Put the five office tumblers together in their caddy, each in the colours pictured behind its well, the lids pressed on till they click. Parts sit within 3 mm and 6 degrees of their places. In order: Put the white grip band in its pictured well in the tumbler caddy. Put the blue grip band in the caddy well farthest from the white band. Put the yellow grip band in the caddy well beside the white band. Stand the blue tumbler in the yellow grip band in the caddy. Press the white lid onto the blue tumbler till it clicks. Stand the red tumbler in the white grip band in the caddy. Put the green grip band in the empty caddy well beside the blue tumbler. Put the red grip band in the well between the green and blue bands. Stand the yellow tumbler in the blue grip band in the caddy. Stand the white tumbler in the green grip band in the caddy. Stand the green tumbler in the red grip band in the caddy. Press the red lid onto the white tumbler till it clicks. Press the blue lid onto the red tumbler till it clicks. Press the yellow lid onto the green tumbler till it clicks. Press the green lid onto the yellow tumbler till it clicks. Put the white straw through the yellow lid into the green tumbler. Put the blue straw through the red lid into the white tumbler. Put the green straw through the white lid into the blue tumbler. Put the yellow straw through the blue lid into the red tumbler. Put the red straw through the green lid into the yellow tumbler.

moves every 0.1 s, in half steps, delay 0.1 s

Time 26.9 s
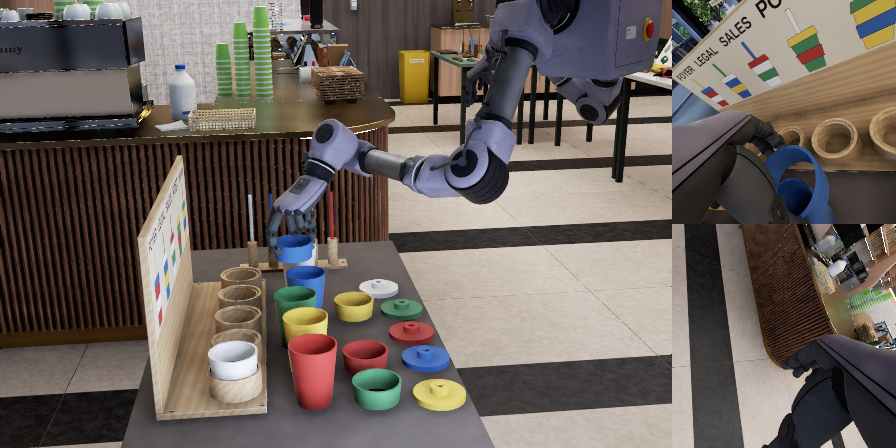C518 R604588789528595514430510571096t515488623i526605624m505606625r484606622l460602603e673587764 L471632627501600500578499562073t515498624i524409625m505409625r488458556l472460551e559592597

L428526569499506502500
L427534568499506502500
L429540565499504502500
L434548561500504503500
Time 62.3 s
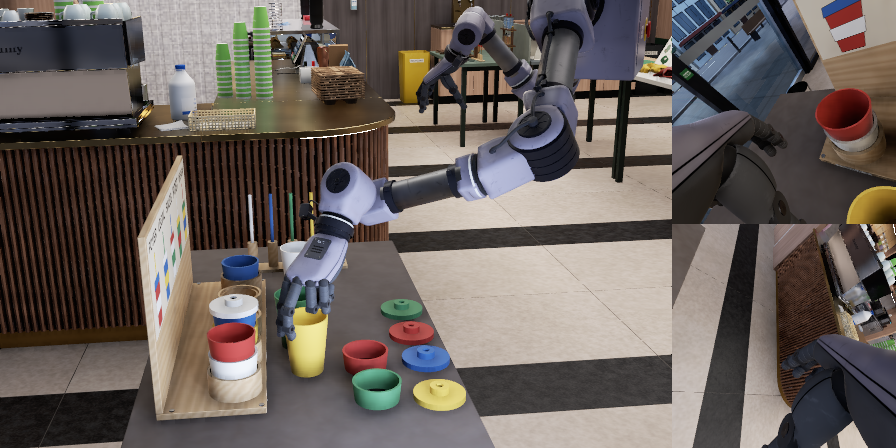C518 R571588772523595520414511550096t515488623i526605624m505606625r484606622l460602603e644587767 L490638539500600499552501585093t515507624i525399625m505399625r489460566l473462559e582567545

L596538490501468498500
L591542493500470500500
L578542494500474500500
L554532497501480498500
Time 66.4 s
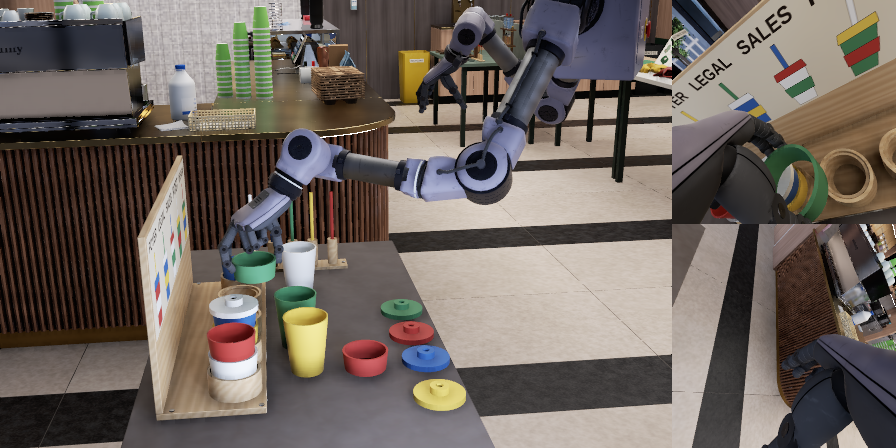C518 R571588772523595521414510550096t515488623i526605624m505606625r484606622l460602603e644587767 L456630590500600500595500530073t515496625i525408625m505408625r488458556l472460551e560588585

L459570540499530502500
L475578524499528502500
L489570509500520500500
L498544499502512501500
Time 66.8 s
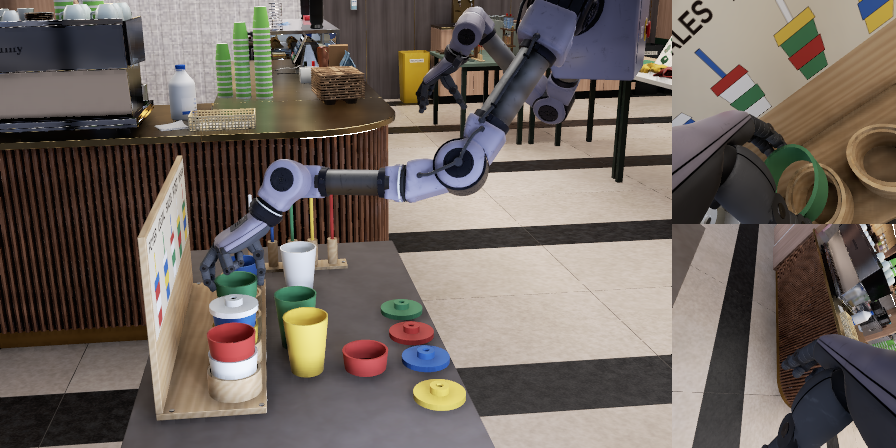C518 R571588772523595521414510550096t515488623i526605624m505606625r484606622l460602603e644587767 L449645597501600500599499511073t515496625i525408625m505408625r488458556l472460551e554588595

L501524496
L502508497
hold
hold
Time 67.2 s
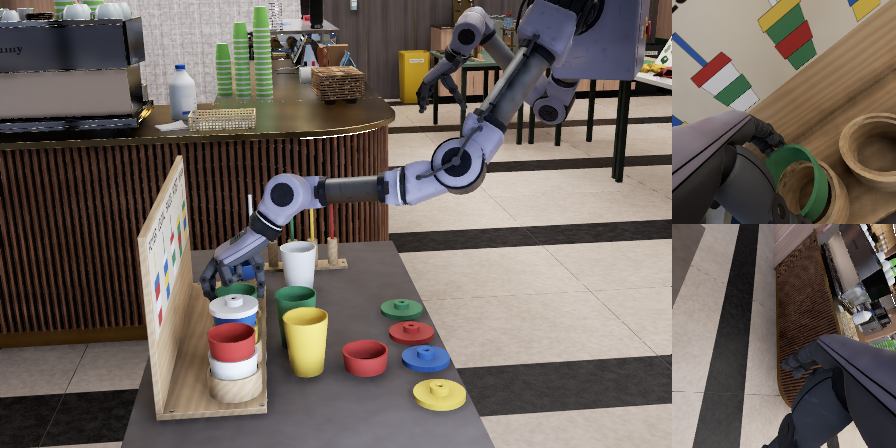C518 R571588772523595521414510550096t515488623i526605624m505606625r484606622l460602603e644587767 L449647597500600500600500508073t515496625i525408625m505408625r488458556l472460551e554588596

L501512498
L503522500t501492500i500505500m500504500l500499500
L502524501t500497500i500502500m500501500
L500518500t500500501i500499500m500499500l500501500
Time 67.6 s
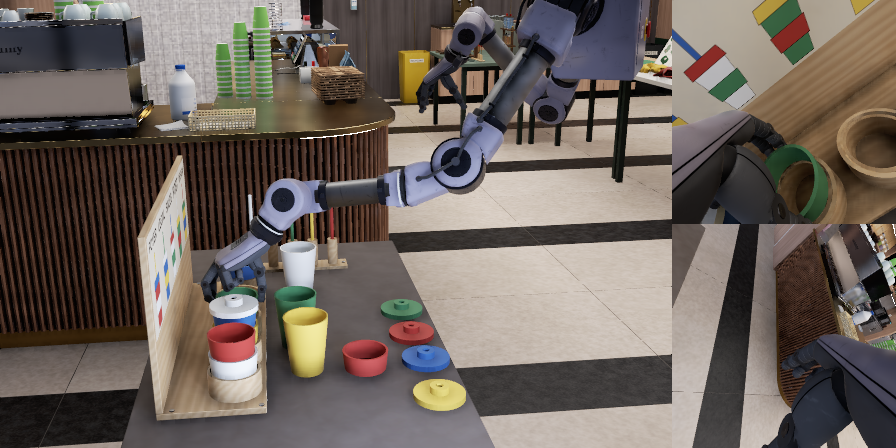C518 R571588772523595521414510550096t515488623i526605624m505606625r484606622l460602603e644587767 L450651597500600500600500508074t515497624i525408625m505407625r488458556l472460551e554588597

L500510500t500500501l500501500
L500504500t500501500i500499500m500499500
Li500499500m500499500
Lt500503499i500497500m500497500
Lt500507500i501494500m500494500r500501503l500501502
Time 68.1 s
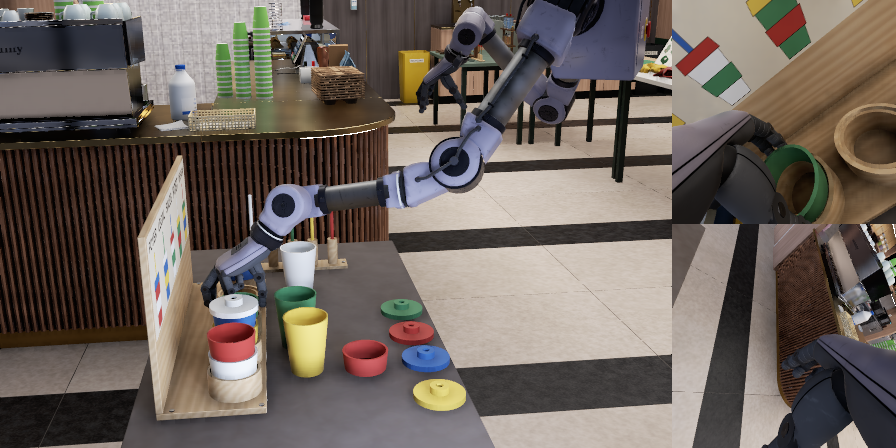C518 R571588772523595521414510550096t515488623i526605624m505606625r484606622l460602603e644587767 L450652597500600500600500508078t515499625i525406625m505406625r488458556l472461551e554588597

Lt500508500i501494500m500494500r500501505l500501504
Lr500501505l500501506
Lr500501505l500501505
L500490500r500501505l500501504
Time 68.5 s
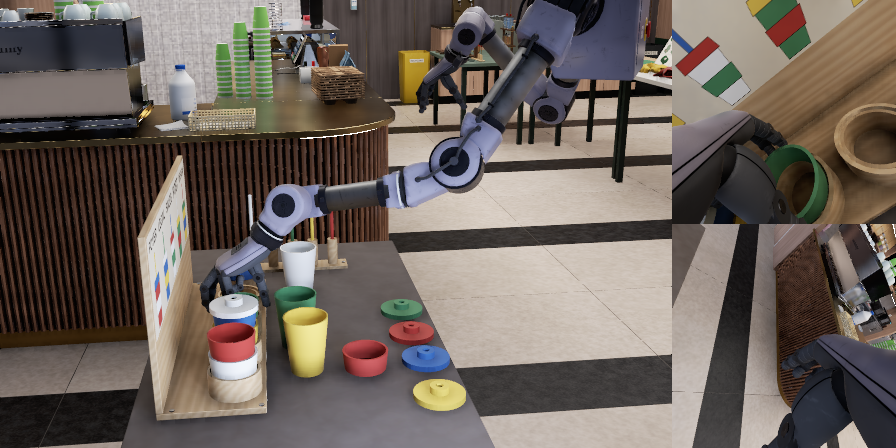C518 R571588772523595521414510550096t515488623i526605624m505606625r484606622l460602603e644587767 L450652597500600500600500508093t515507624i525399625m505399625r489459561l473462556e554588597

L500476500
L512454496500496500500
L532436493500488500500
L553432484498482499500
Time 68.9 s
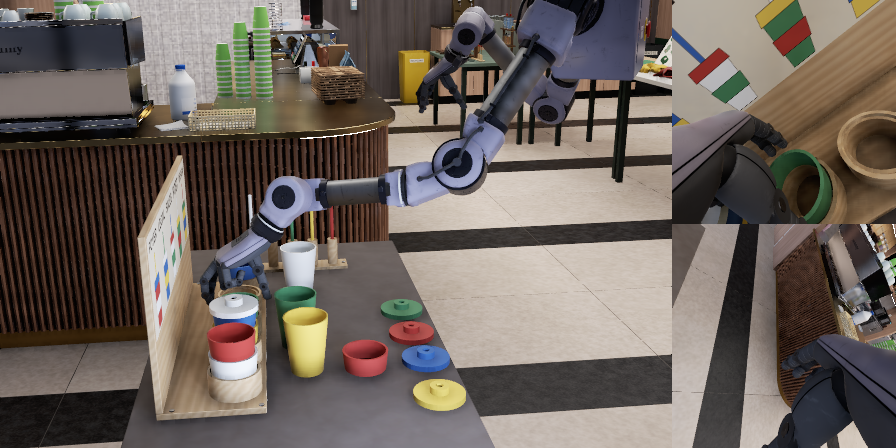C518 R571588772523595521414510550096t515488623i526605624m505606625r484606622l460602603e644587767 L451645596500600500599500511093t515507624i525399625m505399625r489460566l473463559e559590592

L566440476498480499500
L579452465501478498500
L586470458501476498500
L590478453500476500500
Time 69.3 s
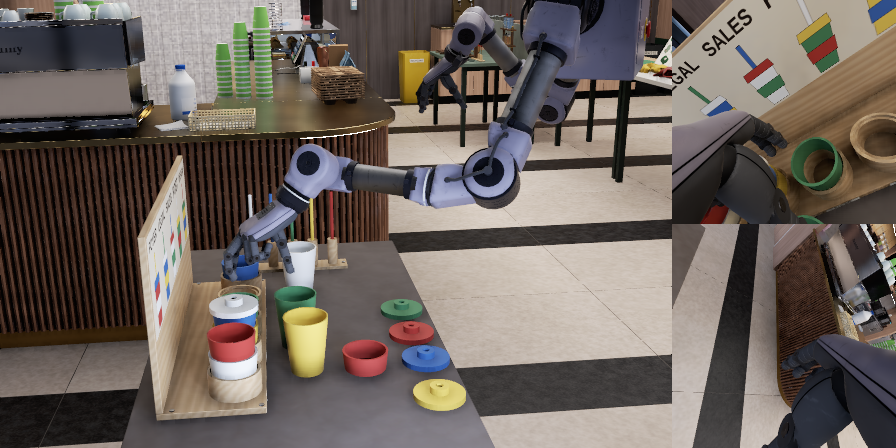C518 R571588772523595520414511550096t515488623i526605624m505606625r484606622l460602603e644587767 L467633590500600500596500527093t515507624i525399625m505399625r489460566l473463559e573590575

L587484454500478500500
L586484451501478498500
L588484449501476498500
L588492449501476498500
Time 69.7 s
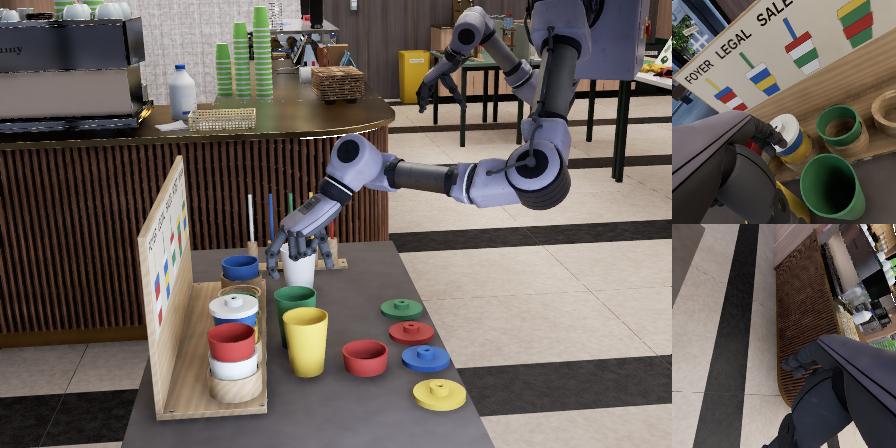C518 R571588772523595520414511550096t515488623i526605624m505606625r484606622l460602603e644587767 L486629580499600500590501543093t515507624i525399625m505399625r489460566l473463559e586579554

L586502451501478498500
L580524454500478497500
L569548456500476497500
L547570465501478498500
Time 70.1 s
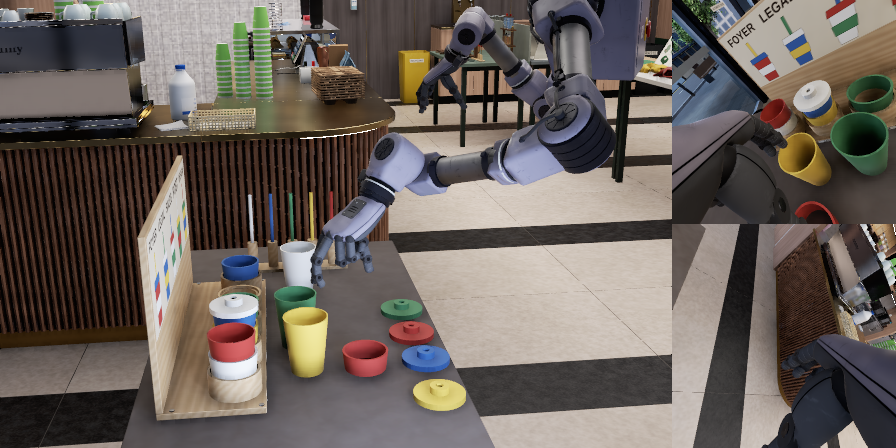C518 R571588772523595520414511550096t515488623i526605624m505606625r484606622l460602603e644587767 L504632570500600500581501558093t515507624i525399625m505399625r489460566l473463559e593563540

L526582474500480500500
L513574485500482500500
L505550493500488500500
L498524496
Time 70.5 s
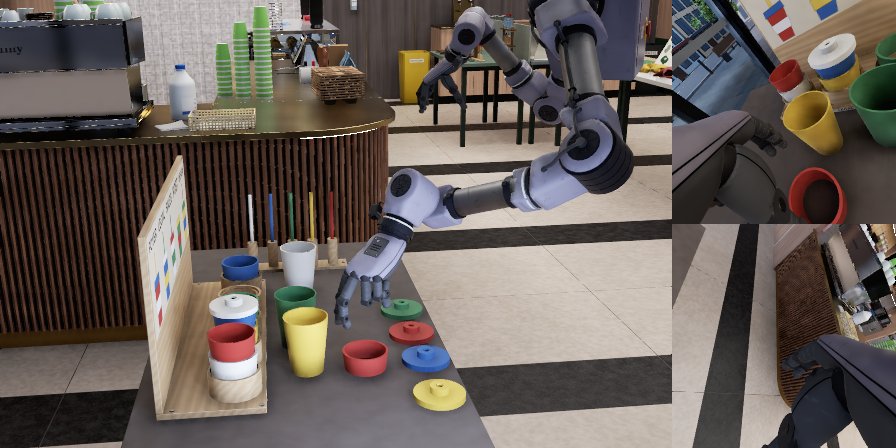C518 R571588772523595521414510550096t515488623i526605624m505606625r484606622l460602603e644587767 L510647565500600500572500569093t515507624i525399625m505399625r489460566l473463559e601578551

hold
hold
L500516500
L500532500
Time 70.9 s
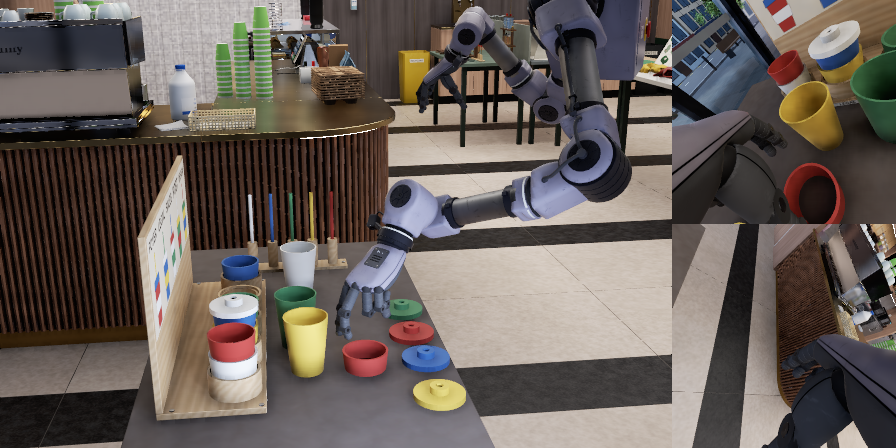C518 R571588772523595521414510550096t515488623i526605624m505606625r484606622l460602603e644587767 L509650565500600500571500570093t515507624i525399625m505399625r489460566l473463559e602580554

L502548501500498500500
L502558501t500499500i500502500m500502500
L500552503t500495500i499506500m500505500
L500538500t500492500i499508500m500508500
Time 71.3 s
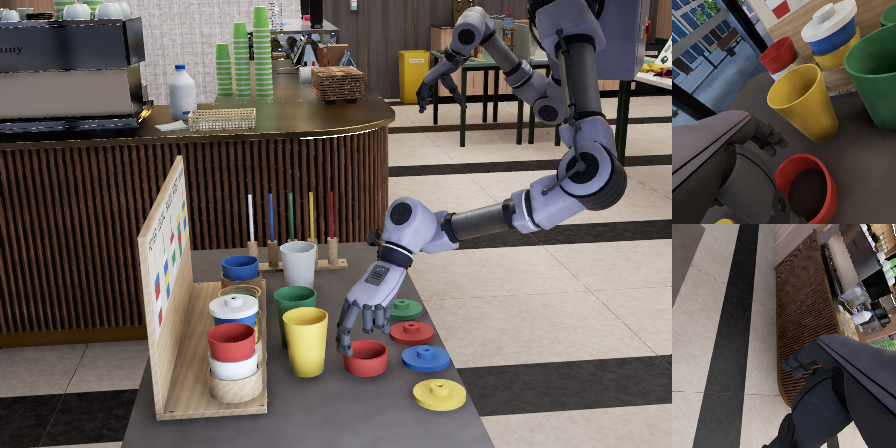C518 R571588772523595521414510550096t515488623i526605624m505606625r484606622l460602603e644587767 L510661565500600500571500571091t515506625i525401625m505400625r489460566l473463559e603588562

L500518497t500490500i499510500m500510500
L500506500t500490500i500505500m500506500
Lt500502500i500499500m500505500
L500500500t500497500i500502500m500501500
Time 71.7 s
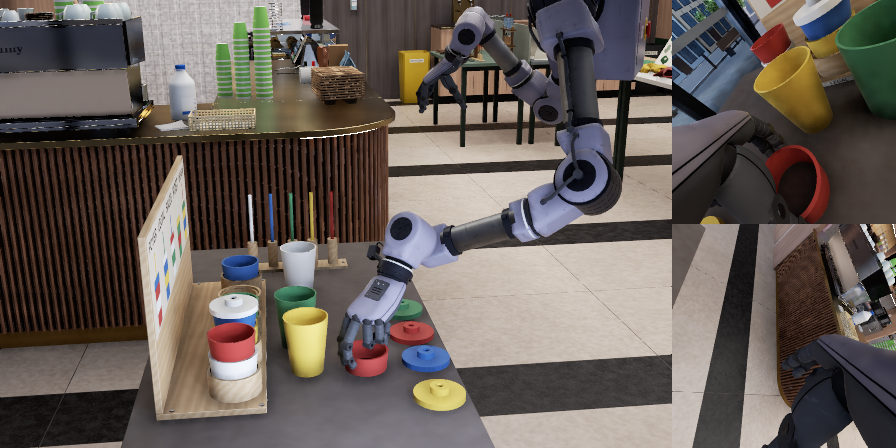C518 R571588772523595521414510550096t515488623i526605624m505606625r484606622l460602603e644587767 L510664565500600500571500571075t515499624i525408625m505408625r489460566l473463559e603589564

L501498498t500492501i500505501m500503500r500500498l500499499
L500486500t501486501i499507501m500504500r500500497l500500497
L500468500500502500500m500505500r500500497
L500440497500506500500r500500497l500500498
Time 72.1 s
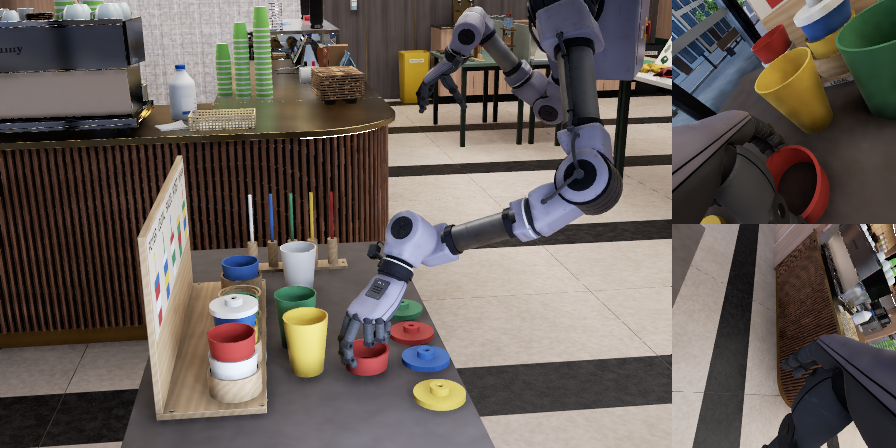C518 R571588772523595521414510550096t515488623i526605624m505606625r484606622l460602603e644587767 L510662565500600500571500570074t515498625i525409626m505409625r489460563l473462557e603587561

L497416498500510500500m500506499r500500497l500500498
L492404504500512500500r500500497l500500498
L486400512501514498500
L473410527501514498500m500505500r500499497l500499498
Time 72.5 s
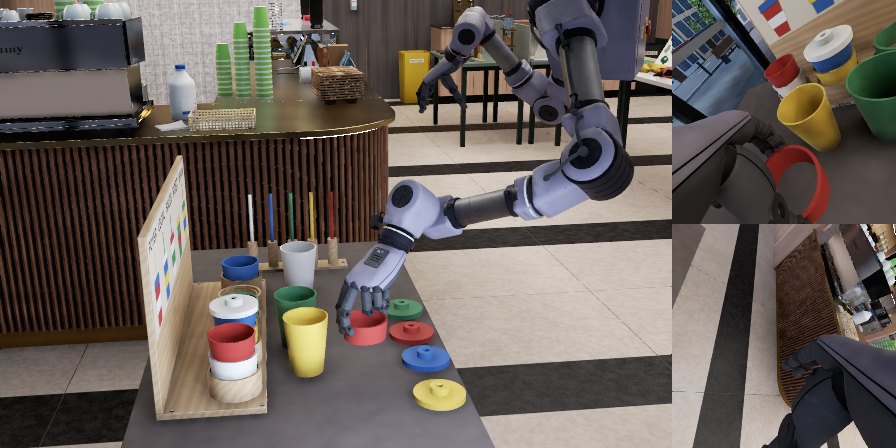C518 R571588772523595520414511550096t515488623i526605624m505606625r484606622l460602603e644587767 L509643566499600500576501565074t515498625i525409626m505409625r489460560l473463555e598570544

L457428540498514499500
L442450557500514500500
L434470566500512500500t500489500r500499498l500499498
L428486569500512500500
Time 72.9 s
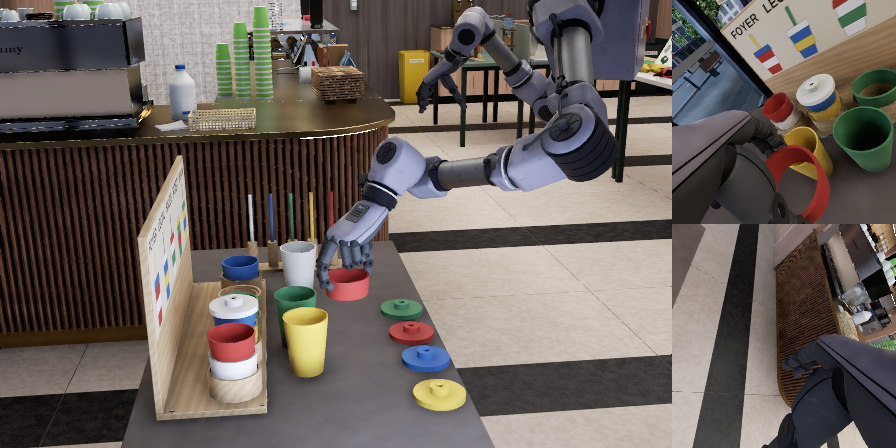C518 R571588772523595521414510550096t515488623i526605624m505606625r484606622l460602603e644587767 L498629575500600500583500556074t515498625i525409626m505409625r488459557l473462553e590577551

L426498570500514500500
L425502571500514500500
L426504573500514500500
L427510571499514502500t501489501r500499500l500499500
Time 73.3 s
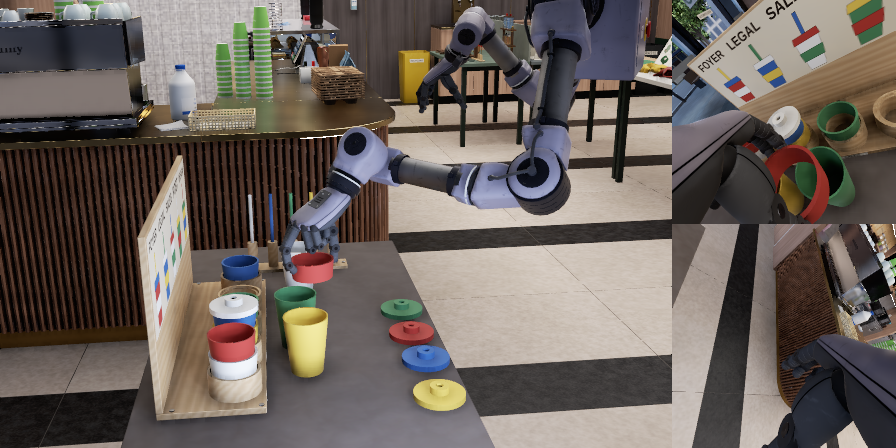C518 R571588772523595521414510550096t515488623i526605624m505606625r484606622l460602603e644587767 L482629591501600500588499548074t515498624i525409626m505409625r488458556l472461551e579593577

L427516568499514502500
L430524568499512502500
L429530565499512502500
L433538563502512501500
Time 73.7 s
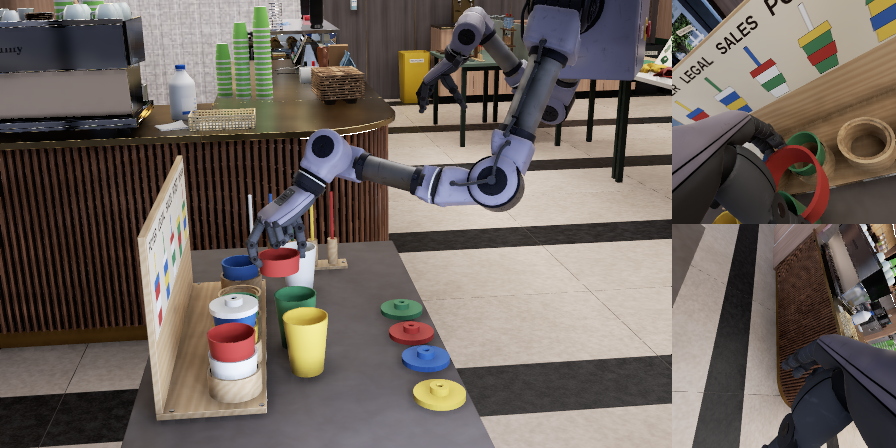C518 R571588772523595521414510550096t515488623i526605624m505606625r484606622l460602603e644587767 L466633606501600500592500538074t515498625i525409626m505409625r488457556l472460551e566596600

L437544558502514501500
L439550557499514502500
L447550551499510502500
L459542537500508503500
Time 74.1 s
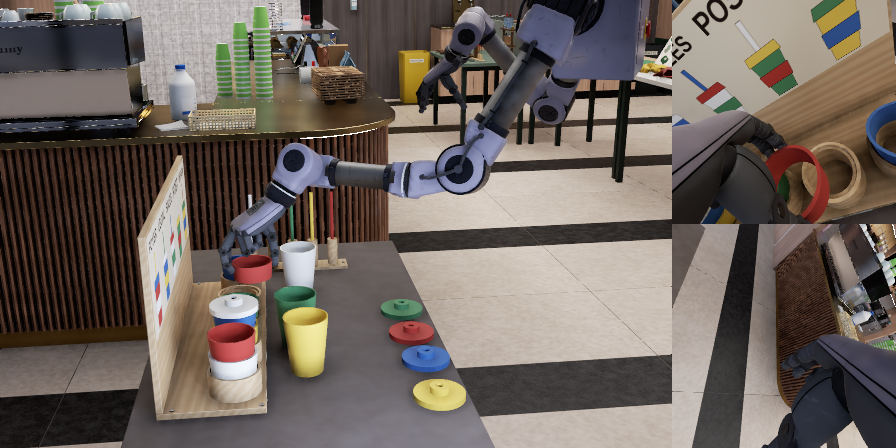C518 R571588772523595521414510550096t515488623i526605624m505606625r484606622l460602603e644587767 L452643620501600500596499528074t515498625i525409626m505409625r488457556l472460551e554590615

L476526520500504503500
L491514506
L497504500
hold
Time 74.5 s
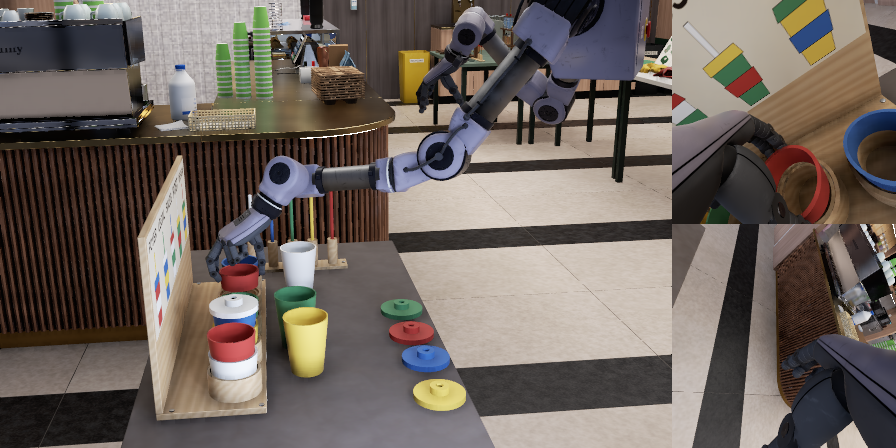C518 R571588772523595521414510550096t515488623i526605624m505606625r484606622l460602603e644587767 L447647624500600500597500526074t515498625i525409626m505409625r488457556l472460551e551588619

hold
hold
L500512497
L498522499t501492500i500505500m500504500
L500522500500502500500t500497500i500502500m500501500
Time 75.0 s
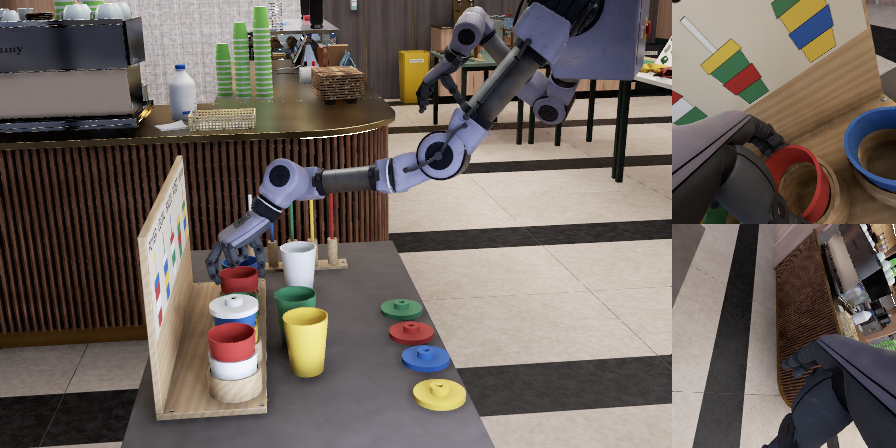C518 R571588772523595521414510550096t515488623i526605624m505606625r484606622l460602603e644587767 L447650624500600500597500526074t515498625i525409626m505409625r488457556l472460551e550587619

L500518500t500501500i500499500m500499500
L501512498500500500500
Li500499500m500499500
L500502500t500501500i500499500m500499500
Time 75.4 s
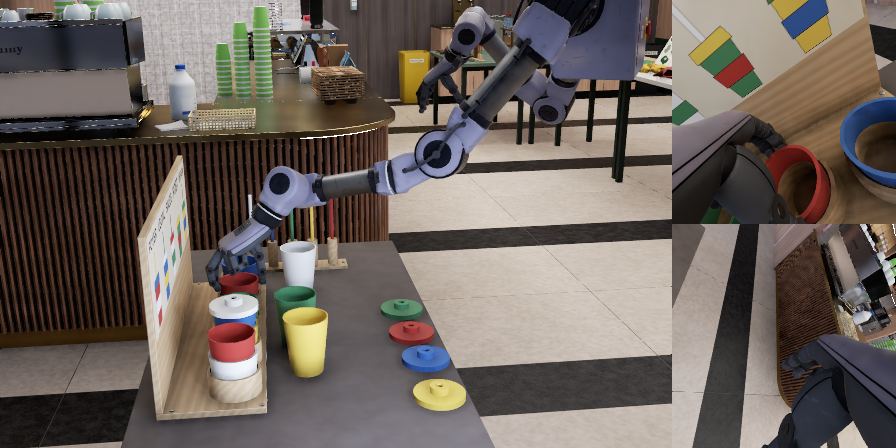C518 R571588772523595521414510550096t515488623i526605624m505606625r484606622l460602603e644587767 L447652624500600500597500525077t515500625i525407626m505408625r488457556l472460551e550587619

Lt500503500i500497500m500497500
Lt500507500i501493500m500492500r500501503l500501502
Lr500501505l500502505
Lr500501505l501502506
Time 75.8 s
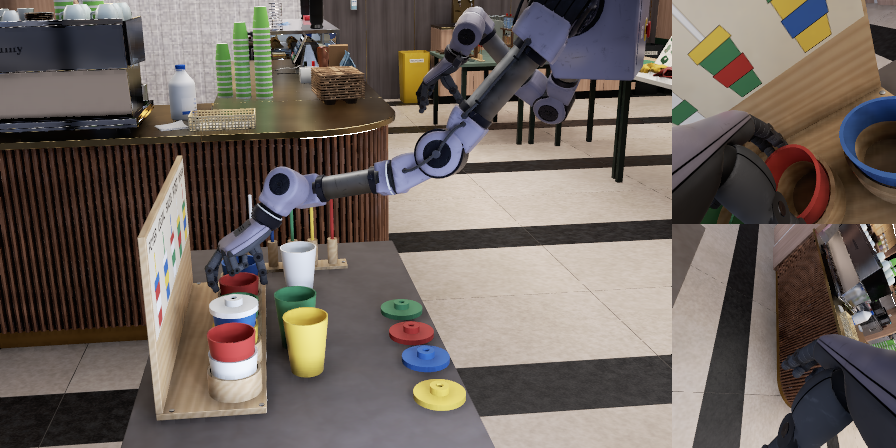C518 R571588772523595521414510550096t515488623i526605624m505606625r484606622l460602603e644587767 L447653624500600500597500525091t514507625i525400626m505401625r488458558l473461553e550587619

Li500499500r500501505l500501505
L500490500r500501505
L501476498r500501504l500500502
L508462486500496500500
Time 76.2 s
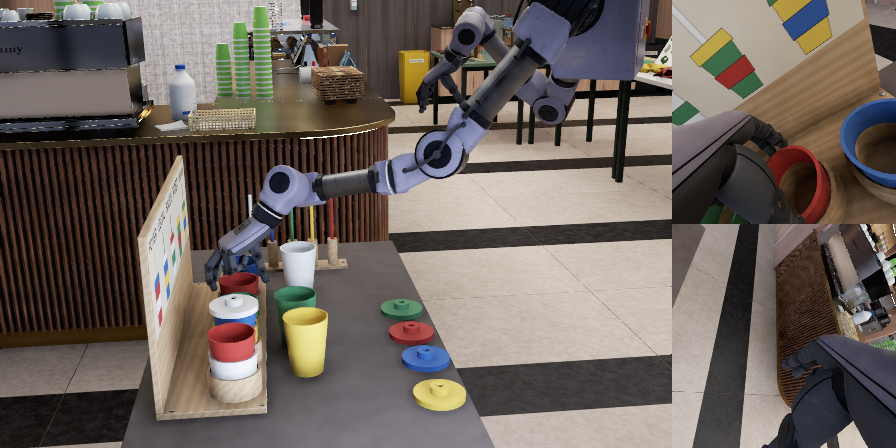C518 R571588772523595521414510550096t515488623i526605624m505606625r484606622l460602603e644587767 L447650624500600500597500525092t515507625i525399626m505399625r489459565l473462559e550587619

L518452468500490500500r500501501
L529448449500486500500
L538448436500482500500
L544454428501482498500
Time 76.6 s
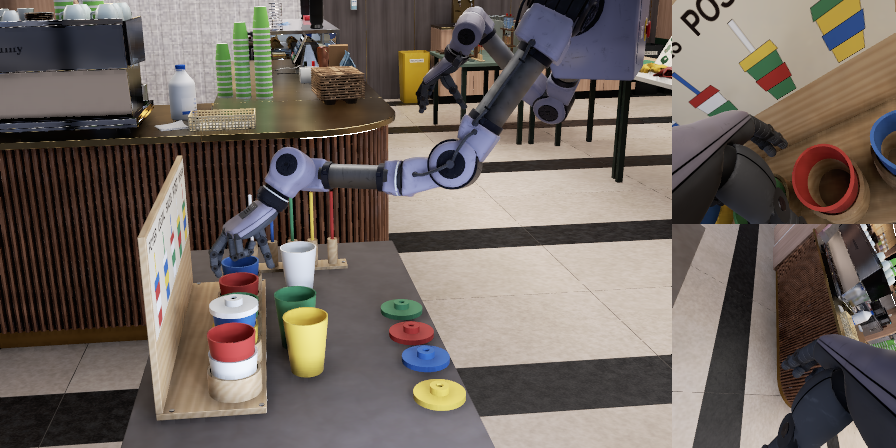C518 R571588772523595520414511550096t515488623i526605624m505606625r484606622l460602603e644587767 L453639614499600500594501535092t515507625i525399626m505399625r489460566l473462559e557592609

L547460423501482498500
L549468417498480499500
L551476418498480499500
L552482417500480500500
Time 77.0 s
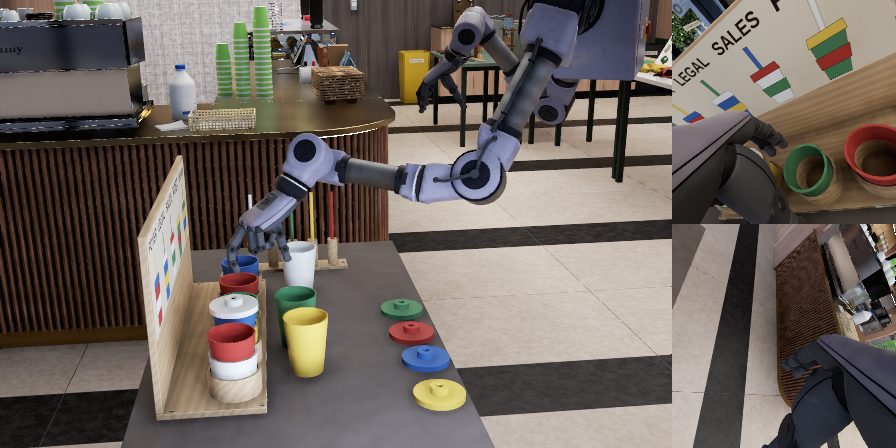C518 R571588772523595520414510550096t515488623i526605624m505606625r484606622l460602603e644587767 L464631596500600500587500548092t515507625i525399626m505399625r489460566l473462559e566593591

L552490417501480498500
L553496415501480498500
L552498414498480499500
L548504416498480499500
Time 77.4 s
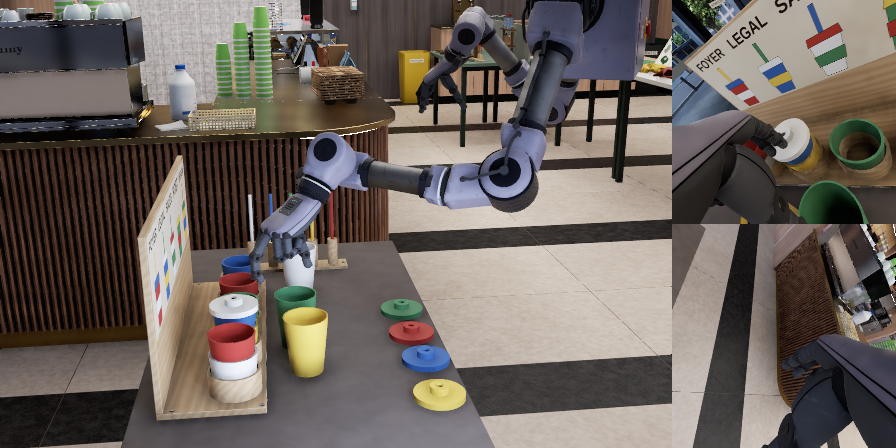C518 R571588772523595520414511550096t515488623i526605624m505606625r484606622l460602603e644587767 L476630578500600500579500561092t515507625i525399626m505399625r489460566l473462559e575588570

L541510421500482500500
L532512437500486500500
L520510458500490500500
L510506480
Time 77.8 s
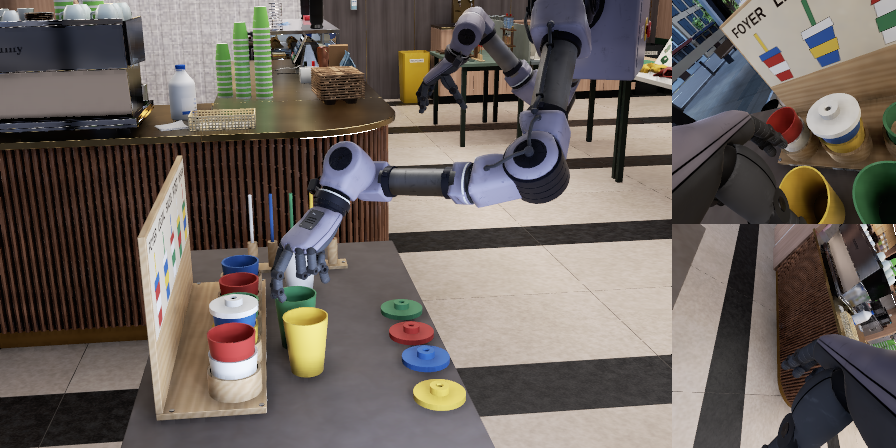C518 R571588772523595520414511550096t515488623i526605624m505606625r484606622l460602603e644587767 L483632564500600500572500570092t515507625i525399626m505399625r489460566l473462559e580579557

hold
hold
hold
L500516500
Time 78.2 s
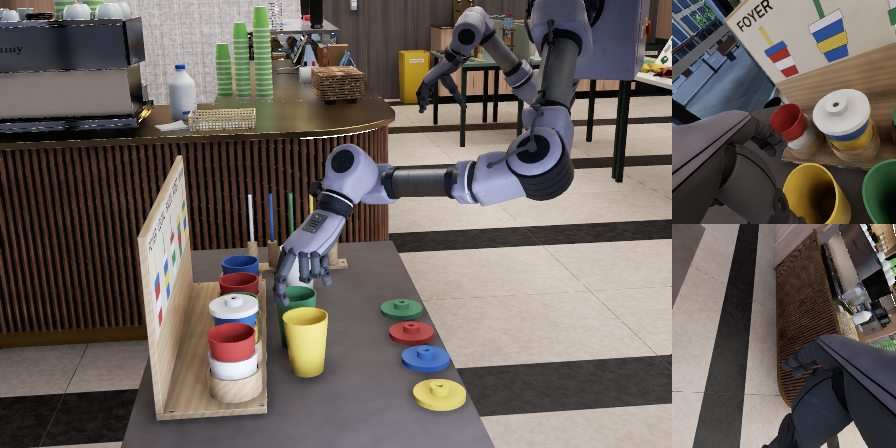C518 R571588772523595521414510550096t515488623i526605624m505606625r484606622l460602603e644587767 L483633563500600500571500570092t515507625i525399626m505399625r489460566l473462559e581579556

L498534499
L499548502
L499556502500498500500i500501500m500502500
L500552500t500496500i500505500m500505500
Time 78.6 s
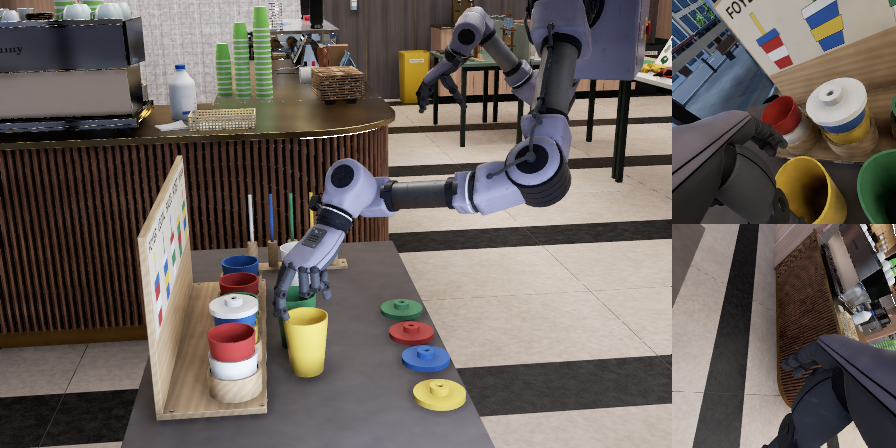C518 R571588772523595521414510550096t515488623i526605624m505606625r484606622l460602603e644587767 L483642563500600500571500570092t515507625i525400626m505400625r489460566l473462559e581585562

L500538500500500500500t500492500i499508500m500508500
L501520498t500490500i499509500m500510500
L500506500t500490500i499510500m500511500
L500500500t500491500i499509500m500505500
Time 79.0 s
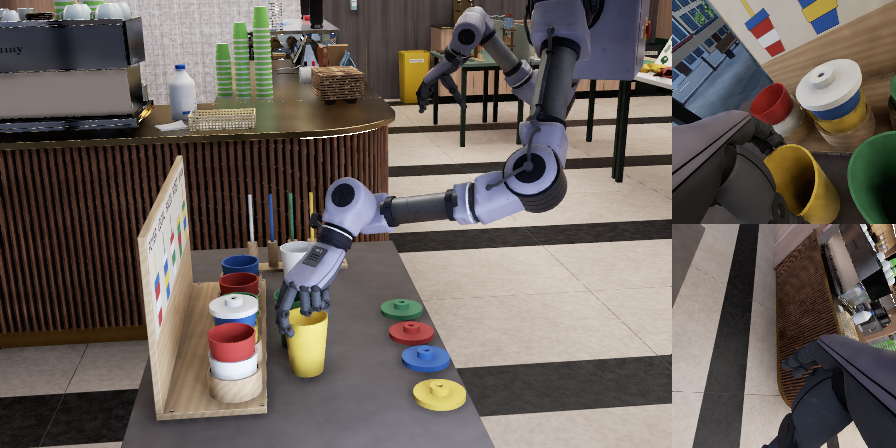C518 R571588772523595521414510550096t515488623i526605624m505606625r484606622l460602603e644587767 L483648563500600500571500570072t515498625i524410626m505410625r489460566l473462559e582587566

Lt500499500i500499500m500500499
L500496500t501494501i500499500m500501500r500500499l500500499
L500484500t501490501i500502501m500504500r500500497l500500497
L498466499500504500500t501489500i500505500m500506500
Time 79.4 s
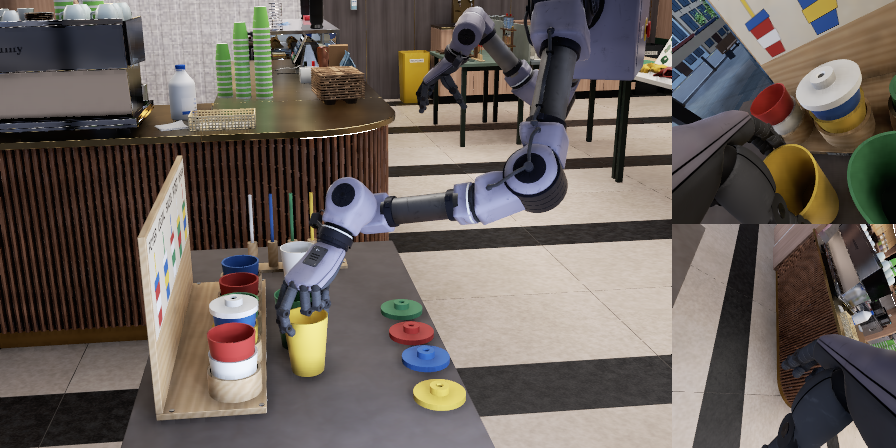C518 R571588772523595521414510550096t515488623i526605624m505606625r484606622l460602603e644587767 L483646563500600500571500570072t515496625i525409626m505410625r489460565l473462558e582587565

L498436499500510500500t500491500i500506500r500500497l500500498
L499412502500516500500r500500497l500500498
L494400513500522500500l500500498
L487402528501522498500r500500497l500500498
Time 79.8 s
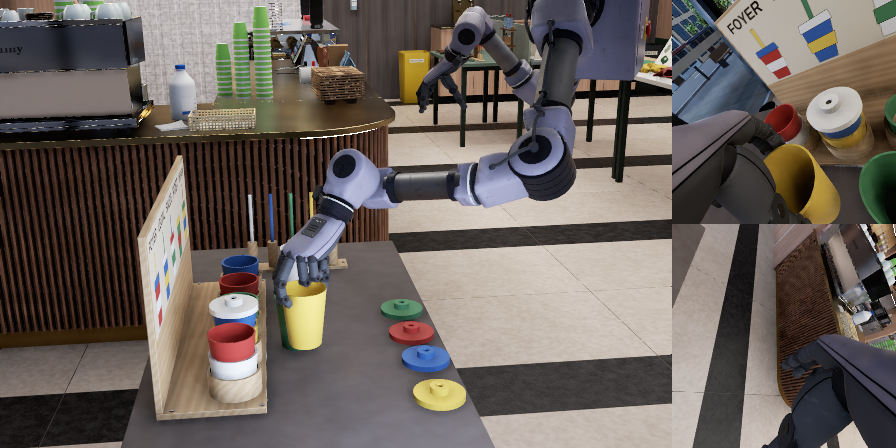C518 R571588772523595520414511550096t515488623i526605624m505606625r484606622l460602603e644587767 L483629564500600500579501562071t515496625i524410626m505410625r489460561l473462555e580574551

L478416551501522498500
L469436571500522500500r500499497l500499498
L463460587500522500500
L461482593500522500500
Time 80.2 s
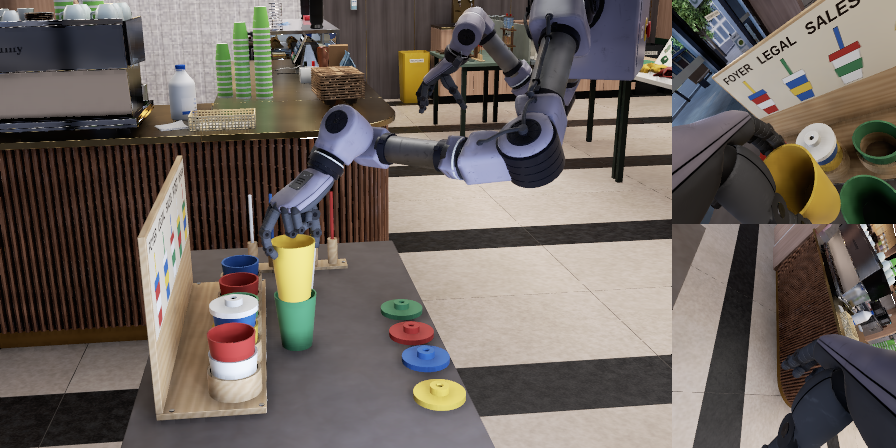C518 R571588772523595521414510550096t515488623i526605624m505606625r484606622l460602603e644587767 L476615578500600500588500548071t515496625i524410626m505410625r488459557l473461553e574577556

L458492597500522500500r500499499l500499498
L456498599500522500500
L458500597500522500500
L458502597500524500500r500499499l500499500
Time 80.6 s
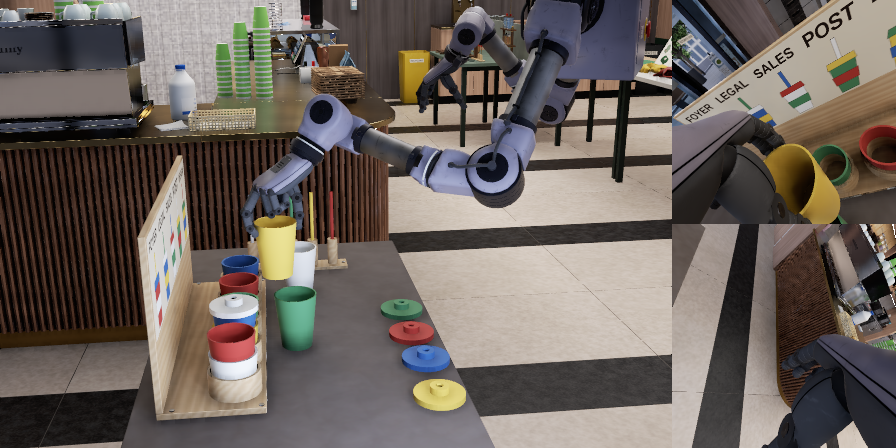C518 R571588772523595521414510550096t515488623i526605624m505606625r484606622l460602603e644587767 L467614600500600500595500532071t515496625i524410626m505410625r488458557l472461551e565590584

L460506594500522500500
L460510594500522500500
L458512597500522500500
L457514595500522503500
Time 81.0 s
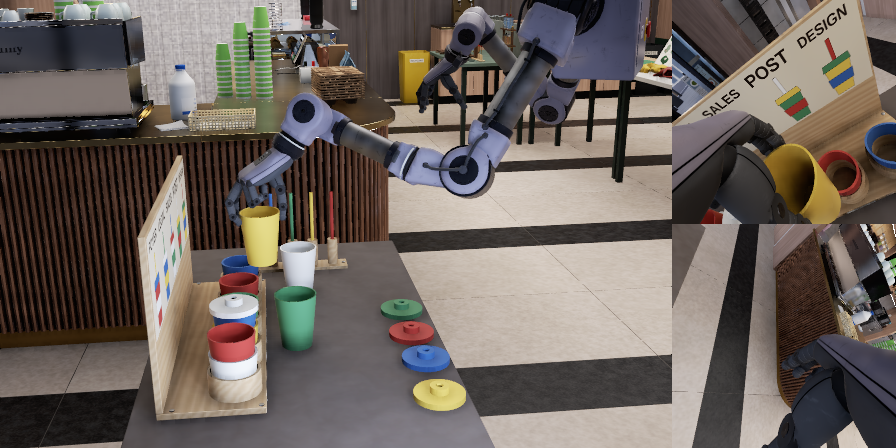C518 R571588772523595521414510550096t515488623i526605624m505606625r484606622l460602603e644587767 L458616621501600500599499516071t515496625i524410626m505410625r488457556l472460551e557592607

L458520593500522503500
L461524593500522500500
L462524588500520500500
L464526585502520501500
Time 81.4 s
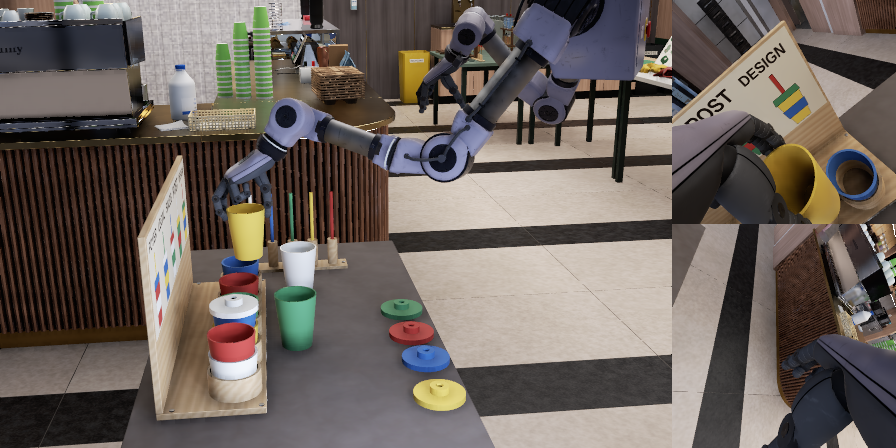C518 R571588772523595521414510550096t515488623i526605624m505606625r484606622l460602603e644587767 L449621642501600499600499499071t515496625i524410626m505410625r488457556l472460551e551587624

L473520562502514501500
L482514539502508501500
L491506516
L498502506
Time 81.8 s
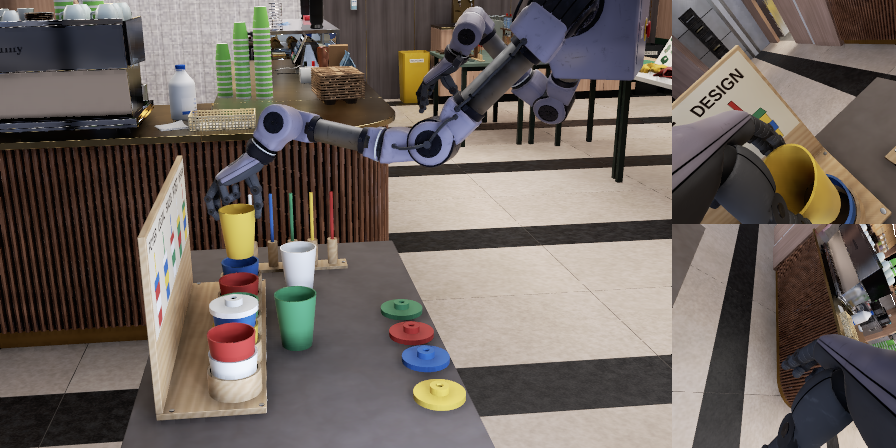C518 R571588772523595521414510550096t515488623i526605624m505606625r484606622l460602603e644587767 L444624652500600500600500491071t515496625i524410626m505410625r488457556l472460551e547583631

L501502498500500500500
L501500498
L500502497
L500514497
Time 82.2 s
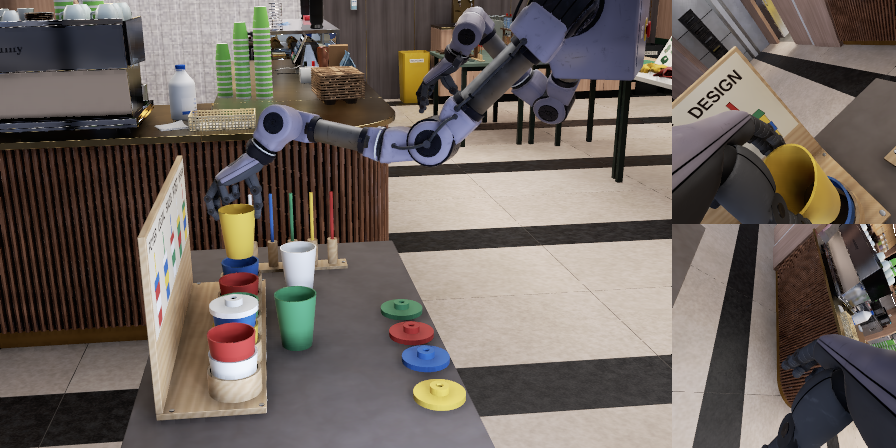C518 R571588772523595521414510550096t515488623i526605624m505606625r484606622l460602603e644587767 L445624652500600500600500491071t515496625i524410626m505410625r488457556l472460551e547583631

L500532497
L501554498
L501570498
L500566500
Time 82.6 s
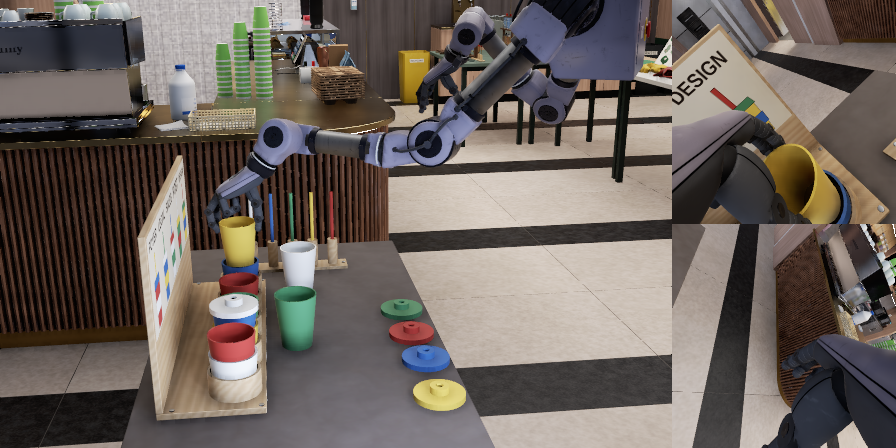C518 R571588772523595521414510550096t515488623i526605624m505606625r484606622l460602603e644587767 L445635651501600500600499491071t515496625i524410626m505410625r488457556l472460551e548583631

L500554500t501493500i500503500m500504499
L500538500t500498500i500501500m500501500
L500526500t500501500i500499500m500499500
L500512500
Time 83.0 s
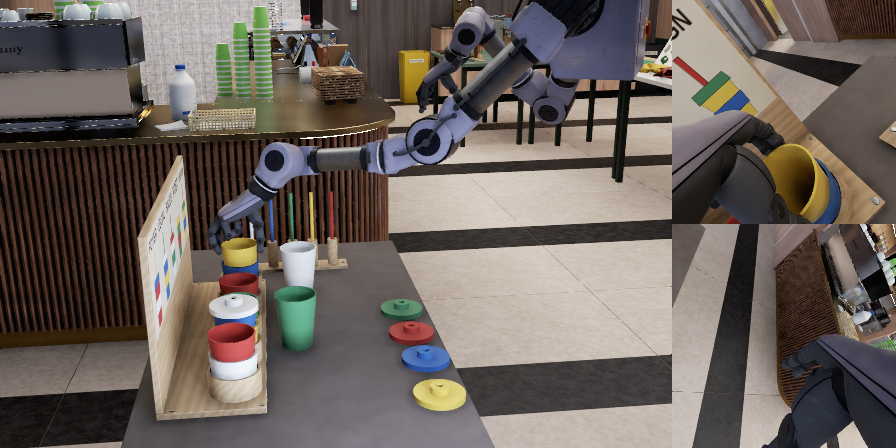C518 R571588772523595521414510550096t515488623i526605624m505606625r484606622l460602603e644587767 L445645651500600500600500491073t515497625i525409625m505410625r488457556l472460551e547582632

Li500499500m500499500
Lt500501500i500499500m500499500
Lt500503500i500497500m500497500
Lt500507500i501494500m500492500r500501503l500501502
Lt500508500i501492500m500491500r500502506l500501504
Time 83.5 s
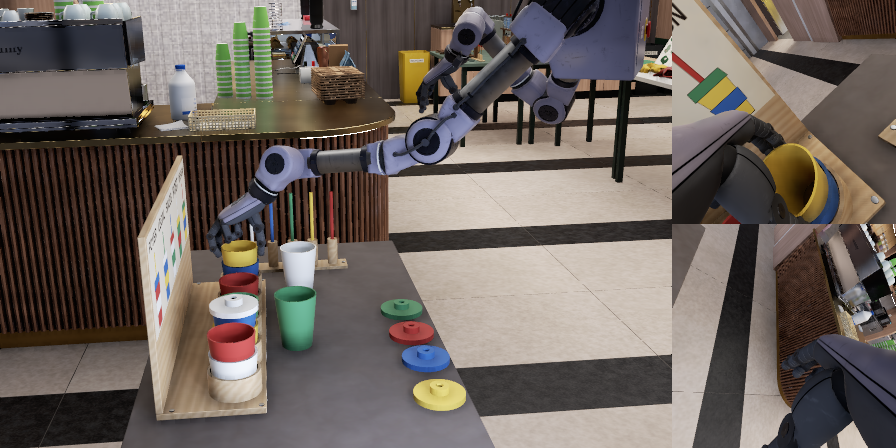C518 R571588772523595521414510550096t515488623i526605624m505606625r484606622l460602603e644587767 L445645651500600500600500491081t514502625i525405626m505405625r488458556l472460552e547582632

Lr500503506l500501504
L500490500r500501506l500501505
L500474500r500500504
L509458501500508500500r500500503l500501503
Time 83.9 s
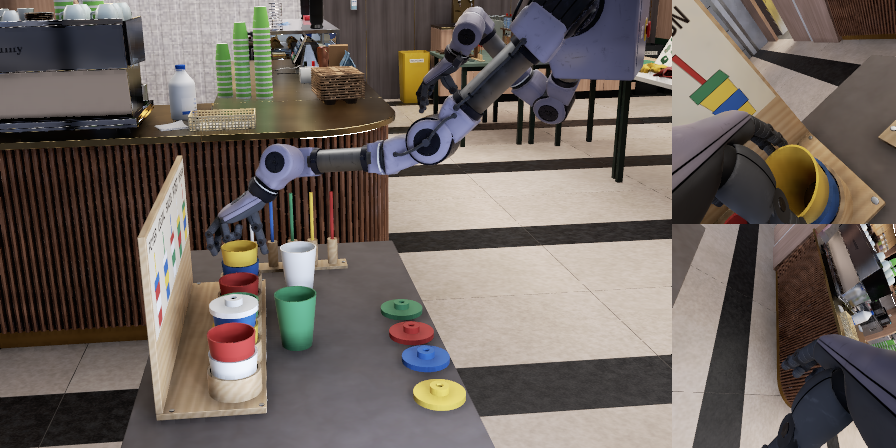C518 R571588772523595521414510550096t515488623i526605624m505606625r484606622l460602603e644587767 L445642651500600500600500491093t514507624i525399625m505399625r489460564l473462558e547583631

L524446505500516500500
L543450509500524500500r500500501
L560460513500532500500
L573476515500536500500
